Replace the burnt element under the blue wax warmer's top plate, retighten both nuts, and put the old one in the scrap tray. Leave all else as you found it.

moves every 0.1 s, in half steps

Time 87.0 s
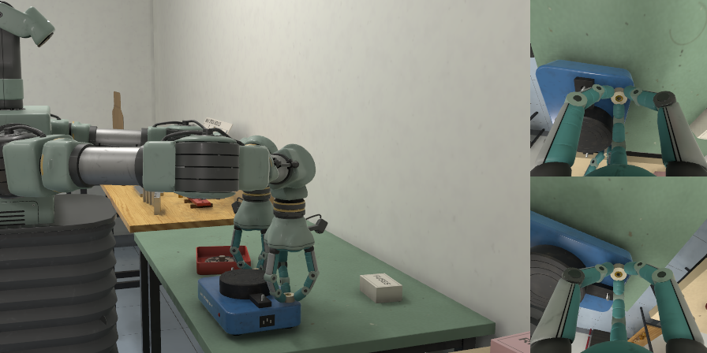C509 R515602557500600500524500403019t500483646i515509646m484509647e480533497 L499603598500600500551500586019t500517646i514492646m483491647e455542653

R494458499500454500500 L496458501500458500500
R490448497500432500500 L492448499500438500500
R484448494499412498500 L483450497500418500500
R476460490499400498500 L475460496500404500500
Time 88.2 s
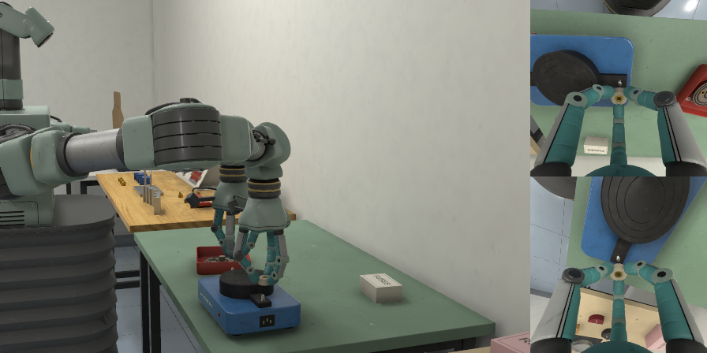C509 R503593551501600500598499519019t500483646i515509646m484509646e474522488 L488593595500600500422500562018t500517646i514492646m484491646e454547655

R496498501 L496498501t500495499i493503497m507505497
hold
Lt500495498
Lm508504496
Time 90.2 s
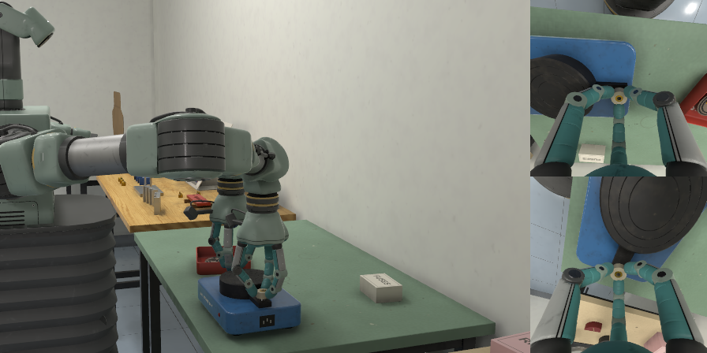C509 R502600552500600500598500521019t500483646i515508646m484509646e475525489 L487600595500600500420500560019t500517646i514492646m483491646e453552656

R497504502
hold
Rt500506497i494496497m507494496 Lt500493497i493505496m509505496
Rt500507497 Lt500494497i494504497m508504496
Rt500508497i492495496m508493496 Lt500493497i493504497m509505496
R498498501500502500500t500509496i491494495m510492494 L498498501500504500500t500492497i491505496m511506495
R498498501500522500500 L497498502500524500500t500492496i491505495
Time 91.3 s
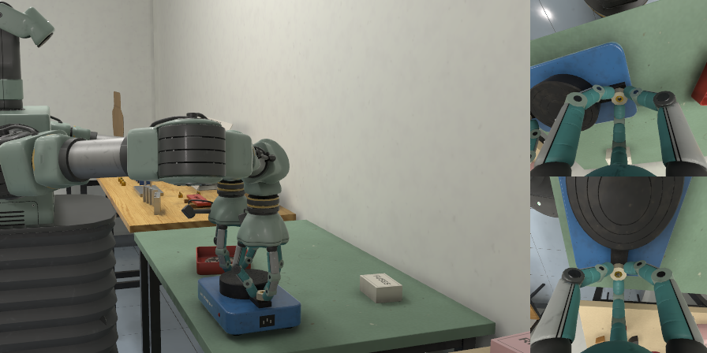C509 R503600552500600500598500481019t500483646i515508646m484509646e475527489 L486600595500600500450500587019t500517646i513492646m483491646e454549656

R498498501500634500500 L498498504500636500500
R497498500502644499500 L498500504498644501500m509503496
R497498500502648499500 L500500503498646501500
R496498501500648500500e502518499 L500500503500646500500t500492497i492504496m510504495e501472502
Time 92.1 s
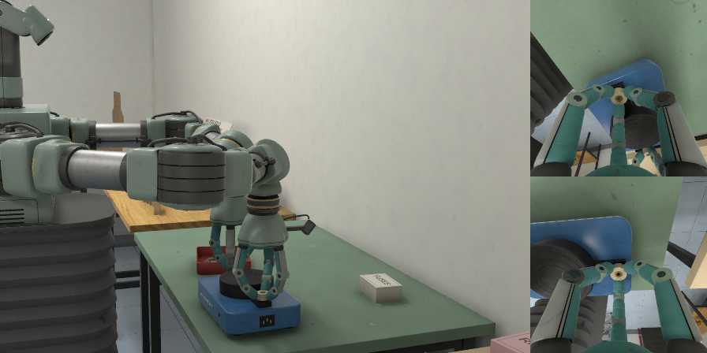C509 R503600552500600500465500406019t500483646i516508646m485509646e475536487 L487600596500600501594500535018t500517646i514492646m484491646e454536657

R497498502500646500500 L500498500498648501500
R497498502500648500500 L499500498498648501500
R497498500500648500500 L499498498498646501500e500482493
R497498500500648500500i490494495m508491495 L499498498499648498500
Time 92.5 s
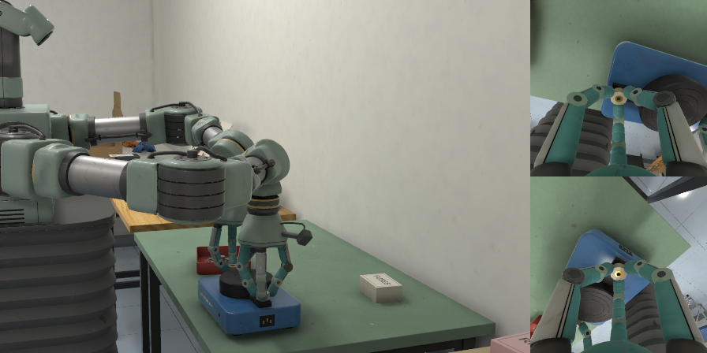C509 R503600552500600500405500469019t500483646i516508646m485509646e475541487 L487600595499600500586501448018t500517646i514492647m484491646e454531656

R497498502499648498500 L499498498499648498500
R497498502499648498500 L498498497500648500500
R497498502500646500500 L498500497500646500500
R498498501502646499500 L496500498500648500500
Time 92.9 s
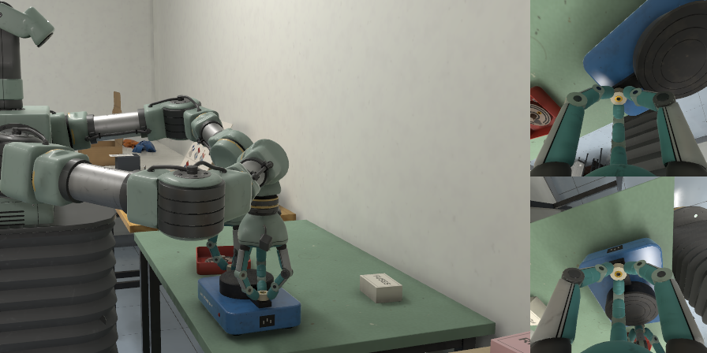C509 R502600552500600500416501555019t500483646i516508646m485509646e475546487 L488600595500600500513501401018t500516646i514492646m483490646e454527655

R498498501502648499500 L496498498500648500500
R498498501500648500500 L494498499500648500500
R498498501500648500500 L494500499498646501500
R498498501500648500500 L496500501498648501500
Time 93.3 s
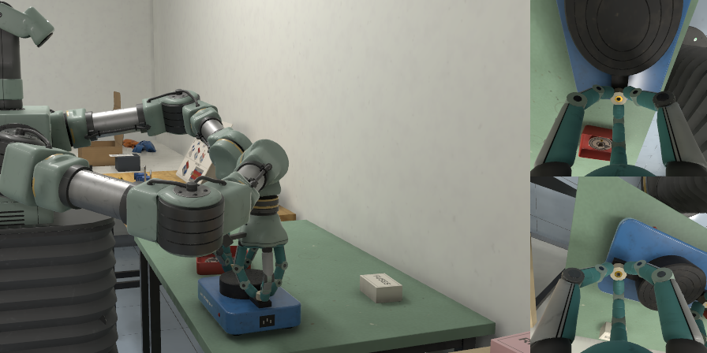C509 R502600552500600500491500600019t500483646i516508646m485509646e475552488 L487600594500600500431500428018t500516646i514492646m483490646e454523654

R497498502500644500500 L496500501498646501500e501496494
R498498501502632499500 L496498501500634500500
R498498501502614499500 L496498501500614500500
R498498501500574500500 L496500501500574500500
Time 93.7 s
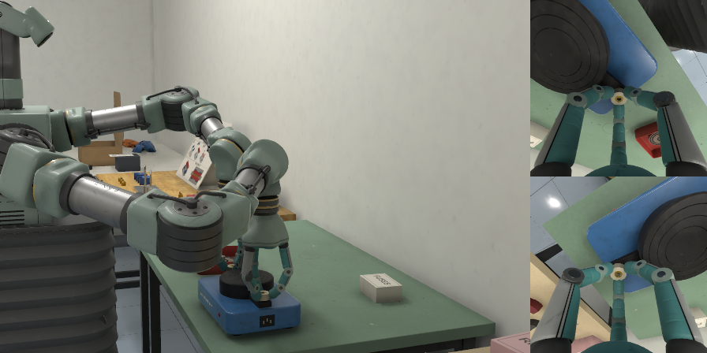C509 R503600552500600500566500575019t500483646i516508646m485509646e474558490 L487600594500600500400500502018t500516646i513492646m483491646e453521653

R498498501500536500500 L497500500500536500500
hold
hold
hold
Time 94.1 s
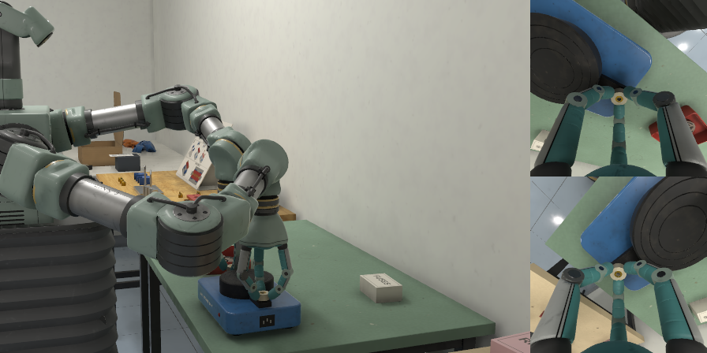C509 R503600552500600500577500563019t500483646i515508646m484509646e474559490 L487600594500600500402500518018t500516646i513492646m483491646e453521653

R497498500500492500500t500505498i495498498m504495498 L498498501500492500500t500496499i495503498m506503498
R497498500500480500500t500499500i499500500m501500500 L498498501500478500500t500499500i499500500m501500500
R498496501500448500500t500498500i501501500m499501500 L500496503500446500500t500501500i501499500m499499500
R498494501500416500500t500497500i503501500m498501500 L498494504500414500500t500502500i502498500m497499500
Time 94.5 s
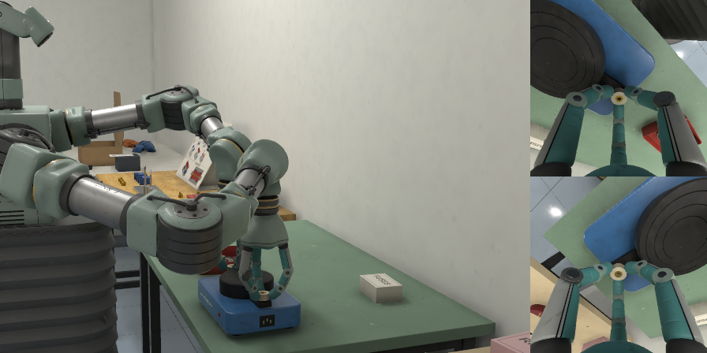C509 R503600552500600500564500577022t500481647i516510647m483509647e474558490 L487600595500600500400500499021t500518646i515492647m482490647e453521653

R498490501500384500500t500497500m497502500 L498492504499384498500t500503499i502498499m497499499
R497490502499366498500m498501500 L498490504499366498500
R497490502499356498500 L497492502499356498500m499499500e503524508
R497494502499352498500t500499500i501501500m499501500 L497494502500352500500t500501500i503498500m501500500e503526505
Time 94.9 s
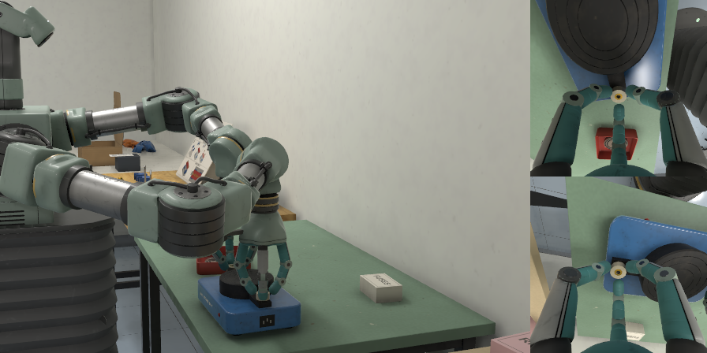C509 R503599552501600500489500599027t500478647i519510646m481510647e475552488 L487599595500600500431500427026t500521646i516490646m479489646e453522654

R498496501498352501500 L498498501500352500500t500501501
R498498501498354501500 L498498501500352500500t500501501
R498496501500354500500 L498498501500352500500t500501501
R496496501500354500500 L497498502500352500500t500501500
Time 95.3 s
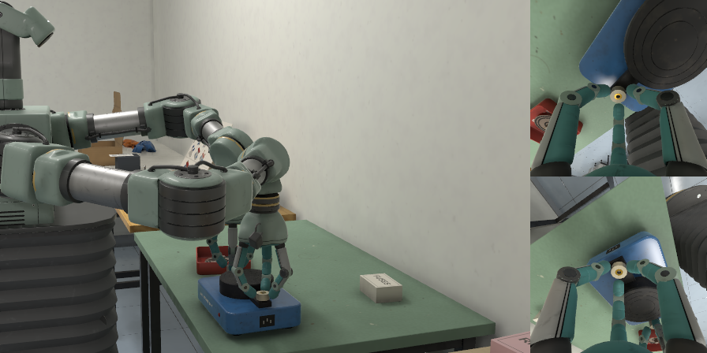C509 R503599552500600500416500554028t500478647i519511646m480511647e475545488 L487599595500600500515500401028t500522647i519488646m481489646e454526655

R496496501500352500500 L497498502500352500500
R496496501500352500500 L496498501502354499500
R498496501500352500500 L497498500502354499500
R498496501499354498500 L497496500500354500500e503532500
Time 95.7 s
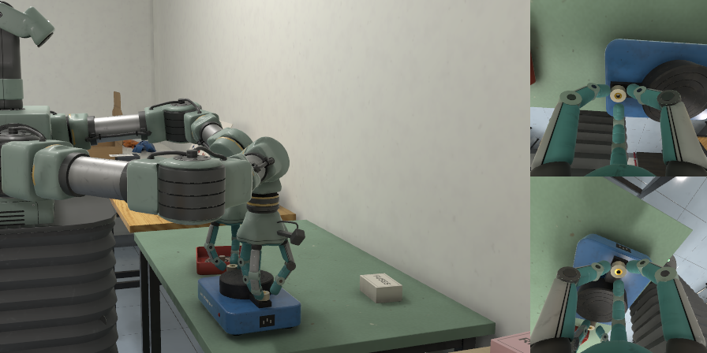C509 R503599552500600500406500467028t500478647i519511646m480511647e475540487 L487599595500600500586500449029t500522646i519488646m481489646e454529656

R498498501499354498500 L498496501500352500500
R497498502500352500500 L497498502500352500500
R497496502500352500500 L497498502502352499500
R498496501500352500500 L497498502502352499500
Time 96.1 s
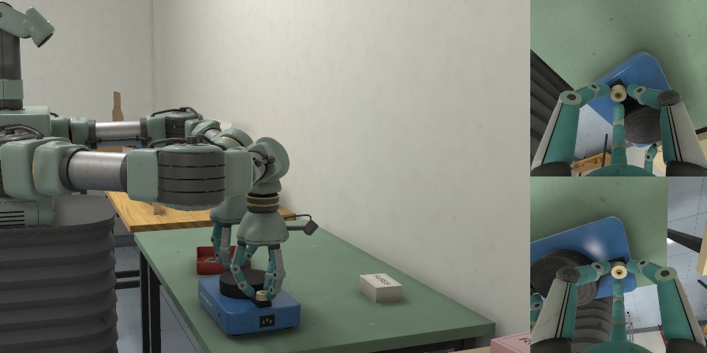C509 R503599552500600500467500406028t500478647i519511646m480511647e475535487 L487599595500600500593500536029t500522646i519488646m481489646e454535657

R498496501499354498500 L498498501500352500500
R498498501499352498500 L498498501500352500500e500540497
R497496502500352500500 L498498501500354500500
R497496502498352501500 L496498501502354499500
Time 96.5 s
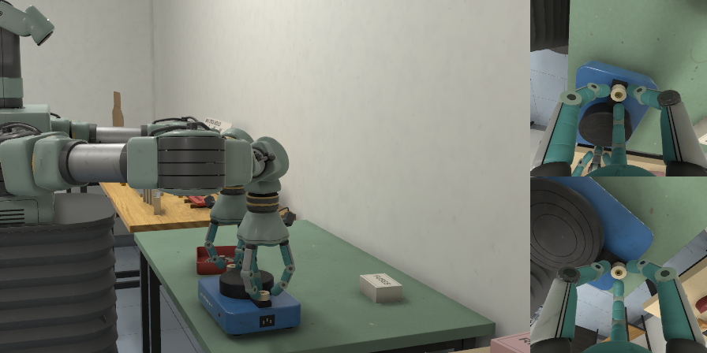C509 R503599552500600500553500415028t500478647i519511646m480511647e475530488 L487599595499600500530500595029t500522646i519488646m481489646e454541657

R496498501498354501500 L496500501502354499500
R497500500500356500500 L496498501502356499500
R497500500500370500500 L498500501499368498500
R498500501500390500500 L498502501499390498500
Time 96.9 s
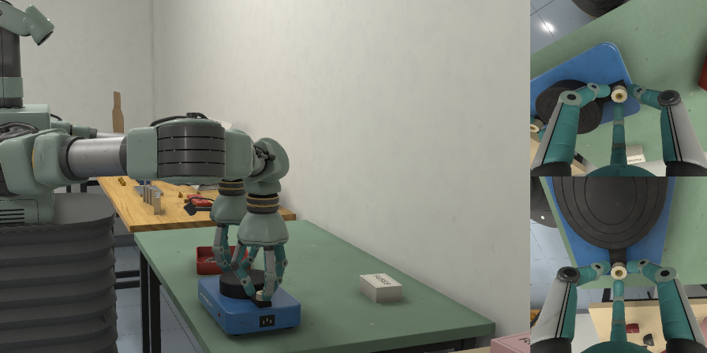C509 R502600552500600500599500483028t500478647i519511646m480511647e475527488 L487599595500600500448500586029t500522646i519488646m481489646e454547656

R497500502499430498500 L498502501500430500500
hold
R497498502500490500500
hold
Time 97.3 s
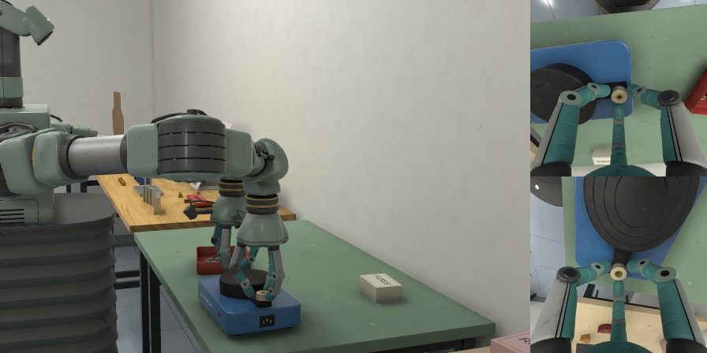C509 R502600552500600500600500506028t500478647i519511646m480511647e475526489 L487600595499600500431499572029t500522646i519488646m481489646e454549656

L496496501499500498500
hold
hold
R497498500500508500500t500504500i497498500m504498500 L498498501500506500500t500496500i498502500m503501500
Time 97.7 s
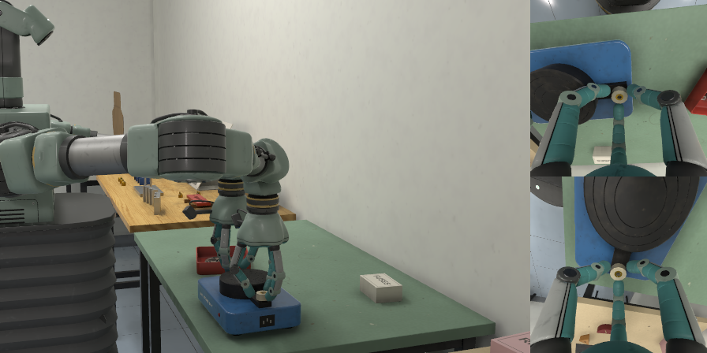C509 R503600552500600500600500506028t500478647i519511646m481511647e475526489 L487600595500600500431500572029t500522646i519488646m481489646e454549656

R497498500500516500500t500505500i496498500m505497500 L498500501500516500500i497502500m503502500
R497498500500542500500t500505500i496498500 L498500501500542500500t500496500i497502500m503502500
R498498501500570500500t500505500i496498500m505497500 L497498502500570500500t500501500i497502500m503502500
R498498501500604500500t500502499i498499499m503498498 L498498501500602500500t500501500i497502500m504502500
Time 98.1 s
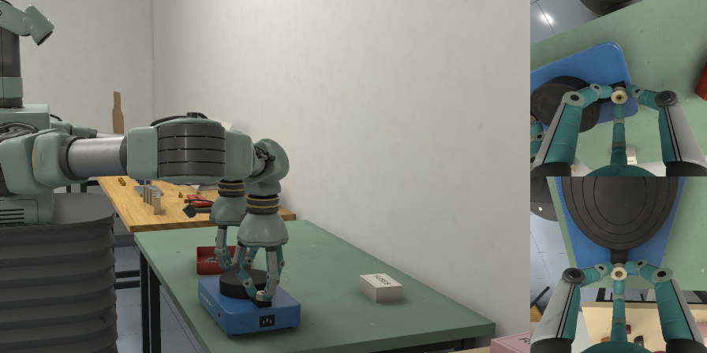C509 R503600552500600500597500477021t500482647i517509647m484510648e475527488 L487600595500600500454500589023t500520647i516491646m483491647e454548656

R498498501500626500500t500504498i493497497m507495496 L498498501500626500500i497502500m500499500e503474500
R498498501500640500500t500508496i489495495m511492494 L498498501500640500500t500499500i500501500m501499500
R497498502500646500500t500509496i488495494m511492494 L497498502500646500500t500495499i496503498m505502498
R497498502500648500500 L498496504500648500500t500492497i493506496m509505496
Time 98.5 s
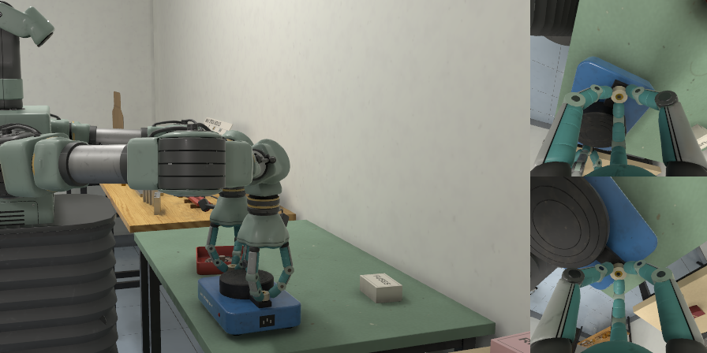C509 R503600552500600500557500418019t500483646i516508646m485510647e475531488 L487600595500600500525500597022t500520647i515490647m484491646e454542657

R497498502499648498500 L497498502500648500500t500491496i490508494m511506494
R496498501500648500500 L498496501500648500500
R496496501500648500500m510492494 L498496501500646500500m509506495
R497496502500648500500 L498496501498646501500
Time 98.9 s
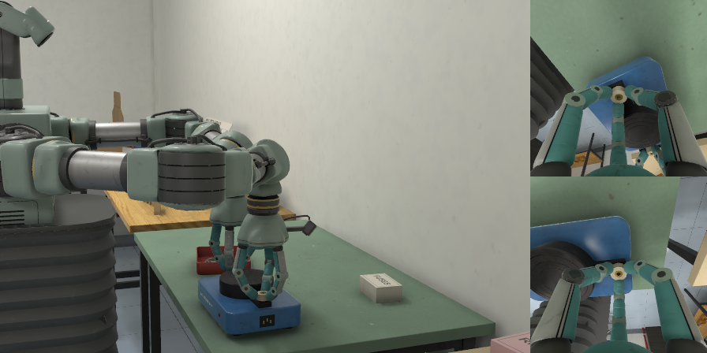C509 R503600552500600500461500408019t500483646i516508646m485510646e475535487 L487600595500600501595500530019t500518646i514490646m486491646e454536657

R497498502500646500500 L498496501498648501500
R497498502500646500500 L498496501499648498500e499480498
R497496502500648500500 L498496501499648498500
R497498502500648500500m509491495 L500496500499648498500
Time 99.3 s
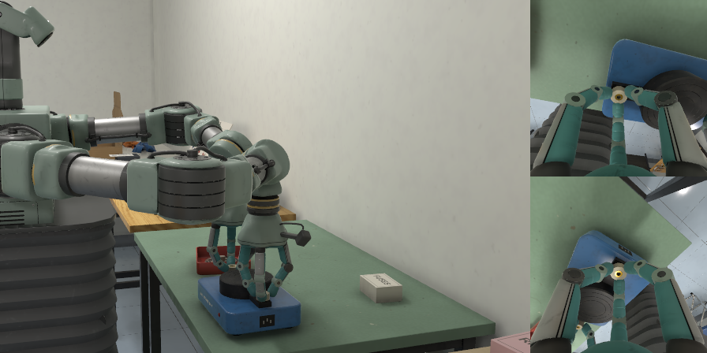C509 R503600552500600500404500473019t500483646i516508646m486510646e475540487 L487600595500600500583500444019t500518646i514489646m486491646e454531657

R497498502500648500500 L500496500500648500500
R497496502499646498500 L500496500500648500500
R497496502499648498500 L499496498500648500500
R498498501500648500500 L499496498498648501500
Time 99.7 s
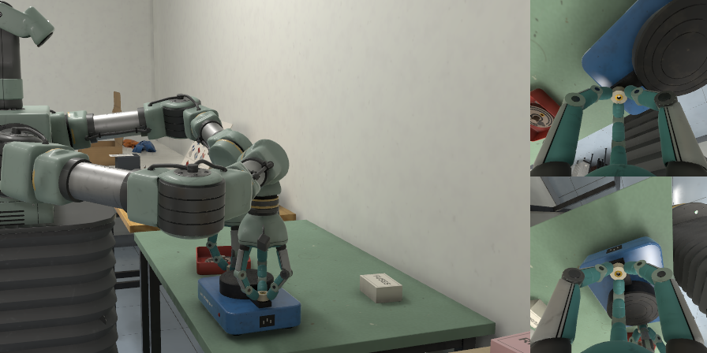C509 R502600552500600499419500559019t500483647i516508646m485509646e475545487 L487600595500600501508501400019t500518646i514489646m486491646e454526655

R498498501502648499500 L499496498498648501500
R498498501502646499500 L499496498498648501500
R498498501500646500500 L498496497499648498500
R498498501500648500500 L496496498499648498500i492510495m510505495
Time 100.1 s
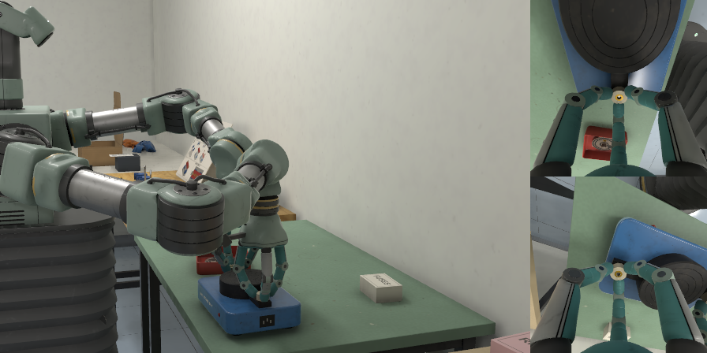C509 R502600552500600500484500599019t500483646i516508646m485509646e475551488 L487600595500600500435500424019t500518646i513489646m486492646e454523654

R498498501500648500500 L496496498500648500500e499496496
R498498501500648500500 L496496498500648500500
R498498501500640500500 L496496498500638500500
R498498501500598500500i489497495m509491495 L496496498498598501500
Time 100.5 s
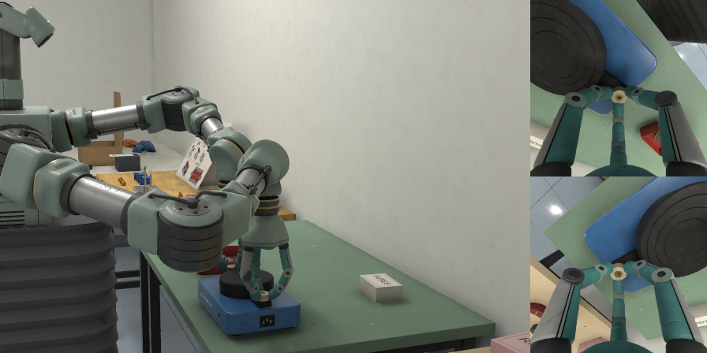C509 R503600552500600500573500568019t500483647i516508646m485509646e475557490 L487600595500600500401500511019t500519646i514490646m486491646e453521654

hold
hold
R497496500500502500500 L494496499500502500500
hold
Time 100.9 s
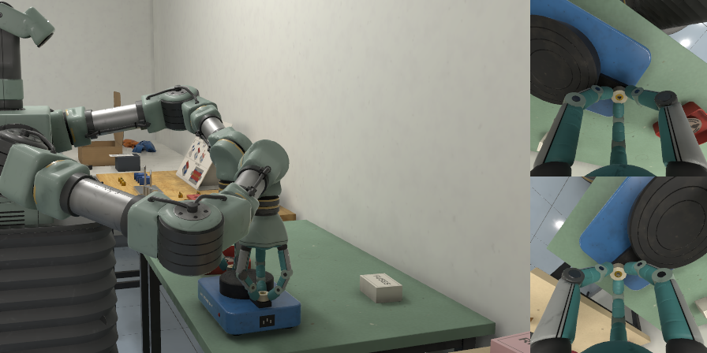C509 R503600552500600500581500559019t500483646i515509646m484508647e475558490 L487600595500600500403500524019t500519646i514490646m486492646e453521654

hold
R497496500499492498500t500506497i492496497m507494496 L494496499500492500500t500494498i494506497m507503497
R497496500499480498500t500502499i497499499m503498499 L494496499500478500500t500498499i498502499m502501499
R497494500500448500500t500499500i501500500m499500500 L496494501500448500500t500501500i501500500m499500500
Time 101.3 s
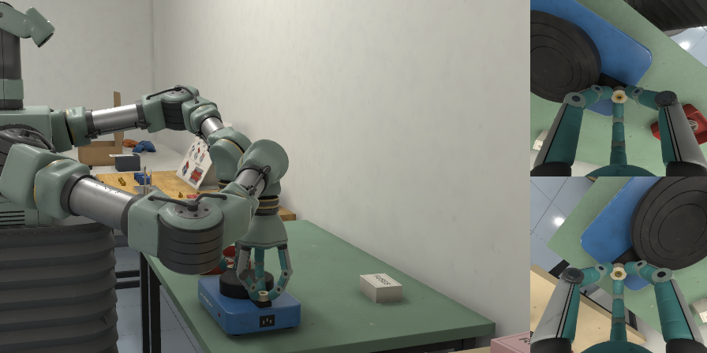C509 R502600552500600499577500564020t500482646i516509646m484509647e475558490 L487600595500600500401500517020t500519646i514490646m486491646e453521654

R498492501500414500500t500498500i502501500m498501500 L496492501500414500500t500502500i502499500m498499500
R498492501500382500500t500497500i503501500m497502500 L496492501500382500500t500503500m498500500
R498492501500366500500t500497500 L496492501500364500500i501499500
R497494502500358500500 L497494502500356500500t500501500
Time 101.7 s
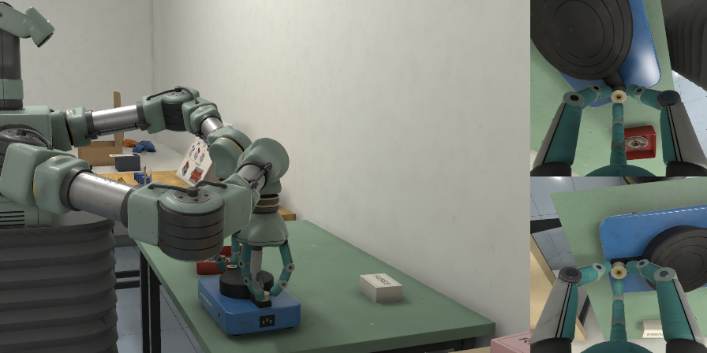C509 R503600552500600500517500598026t500479647i518510647m481510647e475553489 L487599595500600500414500449025t500522646i516489646m483489646e453521654

R497496502500354500500 L497496502500354500500t500499500m500501499
R497496502500352500500t500499500 L498498501500352500500t500499500
R498496501500352500500 L497498502500352500500
R497496500500352500500i501501500 L498498501500352500500i502499500m499499500e503528505
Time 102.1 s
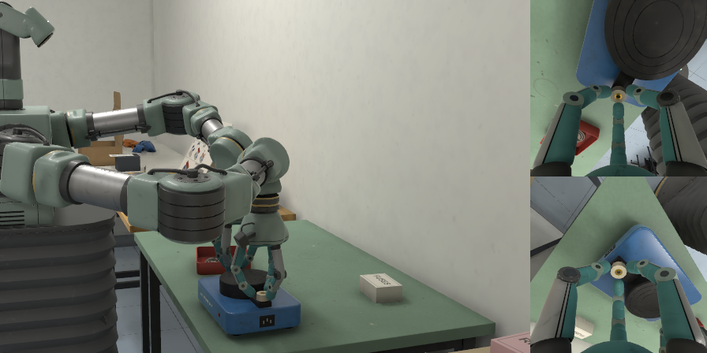C509 R503599552500600500434500575028t500478647i519511647m481511647e475547488 L487599595500600500486500401024t500521646i516489646m483490646e454524655

R497496500500354500500 L497496502500354500500
R497496502500354500500 L496498501500354500500
R497498502499354498500 L496498501502352499500t500501500m499500500
R497498502499352498500 L497498500502352499500i501500500m499500501
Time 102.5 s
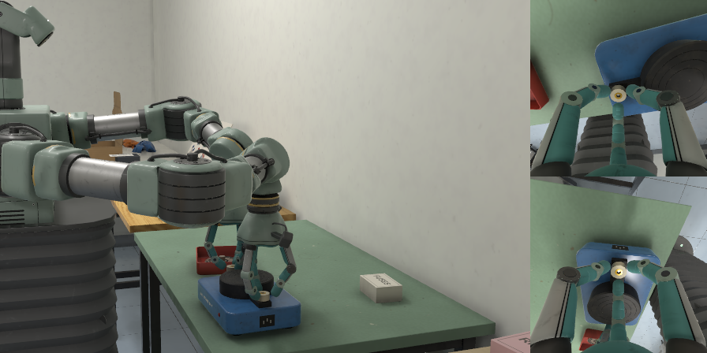C509 R503599552500600500400500495029t500478647i520511647m481511647e475541487 L487599595500600500569500427027t500522646i518488646m482489646e454528656

R497496500499352498500 L498498501502352499500m498500501
R497496500498352501500 L498498501499354498500i501501500
R498496501498354501500 L497498502499352498500
R497496502500354500500 L497498502500352500500e501534502
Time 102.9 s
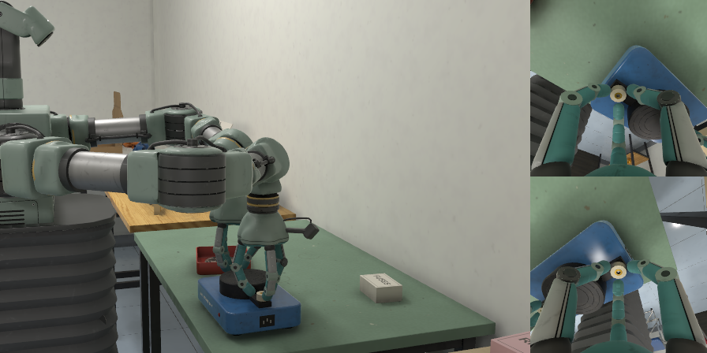C509 R503599552500600499441500419029t500478647i520511647m481511647e476536487 L487599595500600500600500508028t500522646i519489646m481489647e454532657

R497496502500352500500 L498496501500352500500
R497498500500352500500 L497498500500352500500
R498496501500352500500 L497496500500354500500
R498496501500354500500 L496498501500354500500e500542497
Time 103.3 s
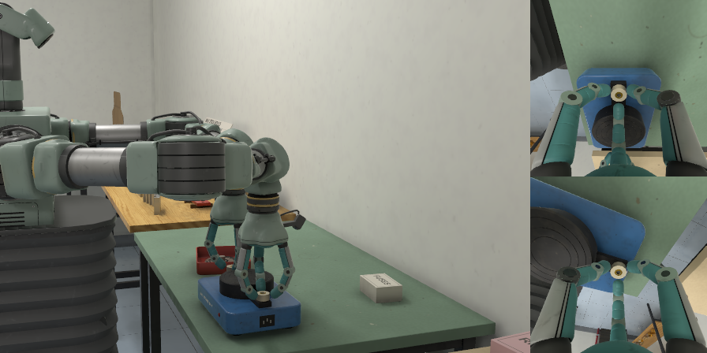C509 R503599552500600500527500404029t500478647i520511647m481511647e475532487 L487599595500600500556500583028t500522646i519489646m481489647e454537657

R497496502500352500500 L497498502500354500500
R498498501499352498500 L497498502500352500500
R497500502500354500500 L497500502500352500500
R498500501500358500500 L498502501500356500500
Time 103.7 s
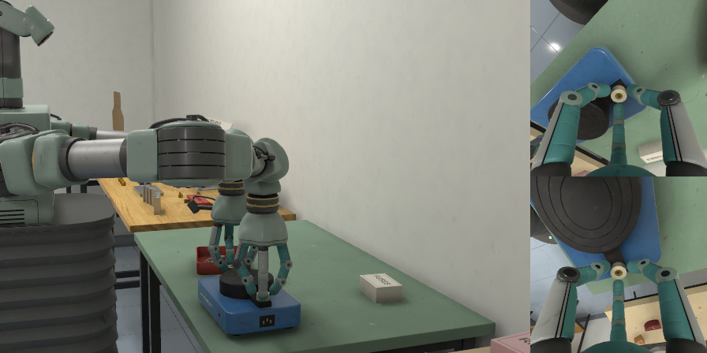C509 R503600552500600500592500461029t500478647i520511647m481511647e475528488 L487599595500600500470500595028t500522646i519489647m481489647e454545657

R498500501498368501500 L497502500500368500500
R497500500499408498500 L498502501502410499500
L497498502500454500500
R496498501500486500500
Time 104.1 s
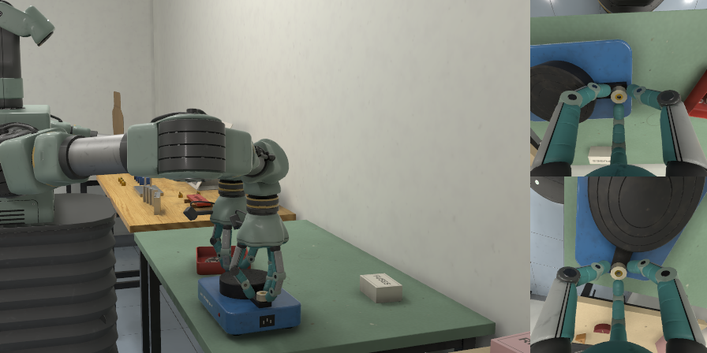C509 R503600552500600500600500510029t500478647i520511647m481511647e475525489 L487600595500600500428500569028t500522646i519489647m481489647e454549656

hold
L497498500
hold
R498498501500502500500t500505500i496498500m505498500 L497498500500502500500t500497500i497502500m504502500
R498498501500508500500i496497500 L497500502502506499500t500496500i496502500m505502500
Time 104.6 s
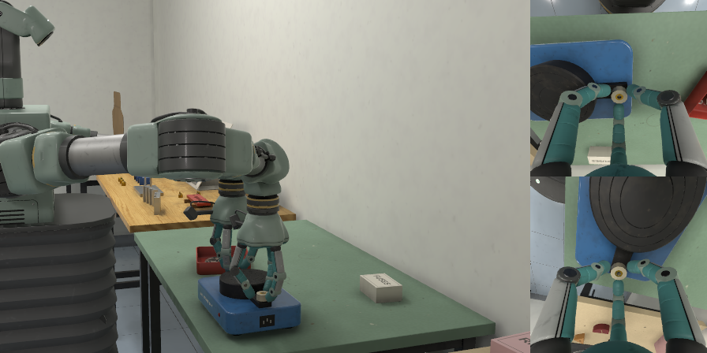C509 R503600552500600500599500511028t500478647i519511647m481510647e475525489 L487600595500600500427500568027t500522646i519489647m481489647e454549656

R498498501500518500500t500505500i496497500m506497500 L497500502502516499500t500496500i496502500m505502500
R497498502500546500500t500501500i496497500m506497499 L498500501500546500500t500496500i496503500m501500500
R497498502500578500500t500503499i497499499m503498498 L498498501500580500500t500501500i498501500
R497498502500610500500t500506497i493497497m507495496 L498498501500612500500t500497499i496503498m506503497
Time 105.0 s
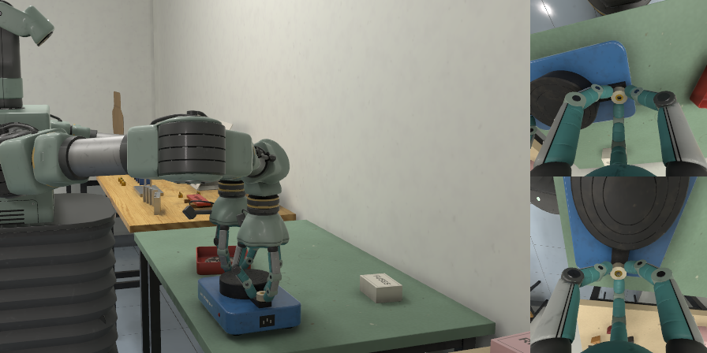C509 R503600552500600500599500487021t500481647i517508647m485510648e475526489 L487600595500600500445500584021t500519647i515491647m483490647e454547656

R498498501500632500500t500509496i489496494m511492493 L498498501500632500500t500494497i493505496m510506495
R498498501500642500500t500509496i488495494m512491493 L497498502500642500500t500495498i497504497m506504497
R498498501500648500500 L497498502500646500500t500495498i496505498
R497498502499648498500i489496495m511491494 L498496501500646500500t500494498i495505497m506504498e503470500
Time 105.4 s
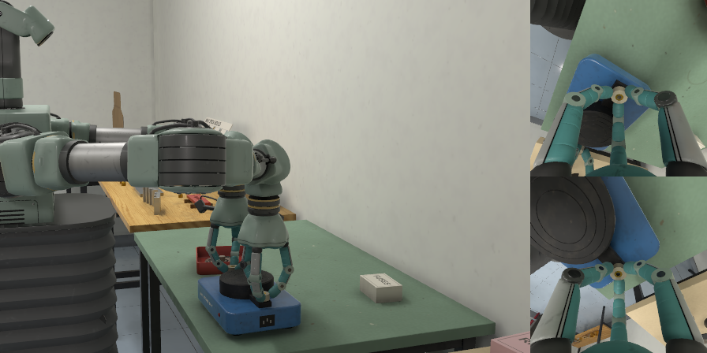C509 R503600552500600500558500418019t500483646i516508646m485510647e476530488 L487601595500600501525499597020t500519646i515491646m485491646e454541657

R497496502499648498500 L498496501498648501500t500493497i494506496m507505497
R496498501499646498500 L498498501498648501500i492507495m508505496
R497496502502648499500 L500498503500648500500t500491496i491508495m508506496
R497498502502648499500 L498496501500648500500i491508495m509507495
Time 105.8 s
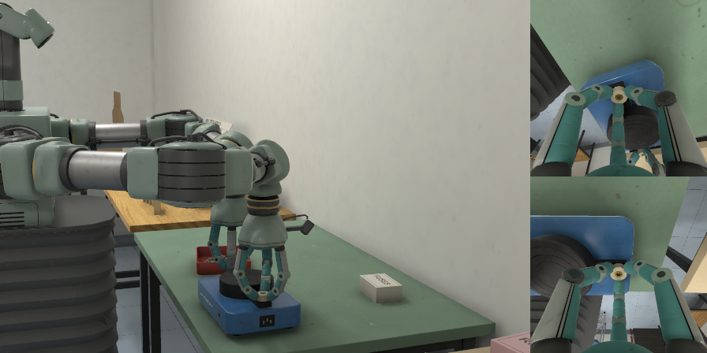C509 R503601552500600499483499401019t500483646i516508646m485510647e476535487 L487601595500600500586500551019t500518646i515491646m486491646e454535657

R497498502502648499500 L498496501500648500500m508507495
R497496502500646500500 L500496500500648500500
R497498502500646500500i488497495m510490494 L500498500499646498500
R497498502500648500500 L500498500499646498500
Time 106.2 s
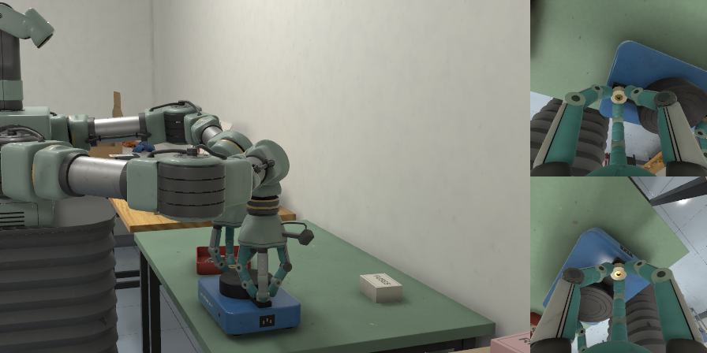C509 R503601552500600500408500462019t500483646i516508646m486510647e475540487 L487601595500600501589501455019t500518646i515490646m486491646e454530656

R497498502500648500500 L499496498499648498500
R497498502500648500500 L499496498500648500500i491510494m509508495e500486493
R498498501500648500500 L499496498500648500500
R498498501500648500500 L499496498500648500500
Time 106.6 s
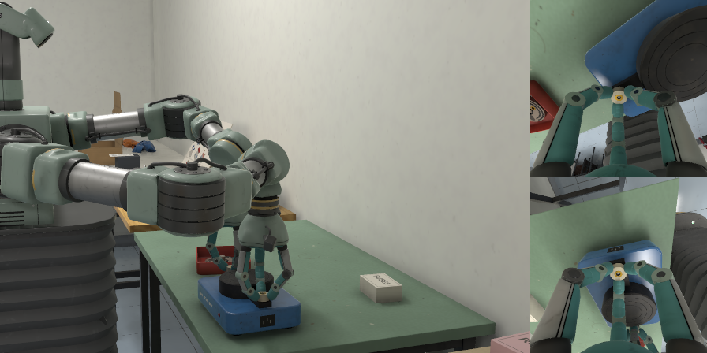C509 R502601552500600500408500539019t500483646i515509646m485509647e475545487 L487601595500600500531500405019t500518646i514490646m486491646e454526655

R498498501502648499500 L497496500500648500500
R500496503502646499500 L496498498500648500500
R500498503500646500500 L496498498498648501500
R498498501500648500500 L496498498498648501500
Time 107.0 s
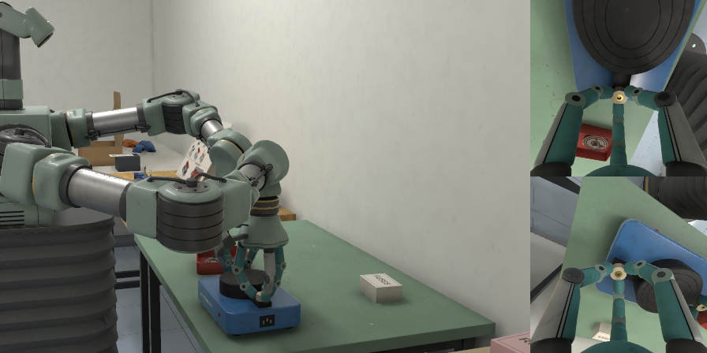C509 R502601552500600500483500599019t500483646i515509646m485509647e475551488 L487601595500600500436501423019t500518646i514491646m486491646e453523654

R498498501500648500500 L496496498500648500500i492510495m508507495
R498498501499648498500 L496496498500648500500
R498498501500638500500 L494498499500640500500
R498498501500598500500 L496498501500598500500
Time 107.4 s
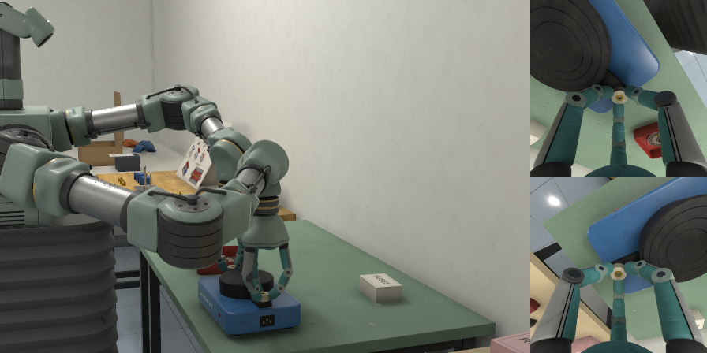C509 R502601552500600500558500582019t500483646i515508646m485509647e475557489 L487601595500600500400500491019t500518646i514491646m485491646e453520653

R498498501500550500500 L496498501500550500500
hold
hold
Li494510495m508506496
Rt500507497i490498496m508492495 Lt500493497i495507496m507505497
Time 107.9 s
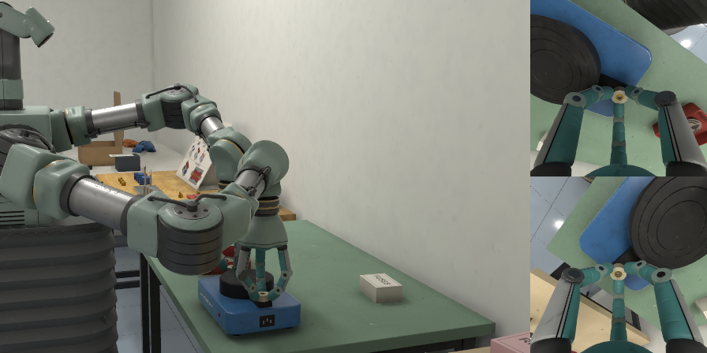C509 R503601552500600500581500559019t500483646i515509646m485509647e474558490 L487601595500600499403501523019t500519646i513491646m485492646e453520653

R498496501500492500500t500502499i496499498m503497498 L496498501501494502500t500497499i498503499m503502499
R498496501500482500500t500499500i501500500m499500500 L496498501501482502500t500501500i501500500m499500500
R498494501500452500500t500498500i502501500m499501500 L496496501501452502500t500502500i502499500m498499500
R497492500499418498500t500497500i503502500m498502500 L496494501502418499500t500503500i503498500m497499500
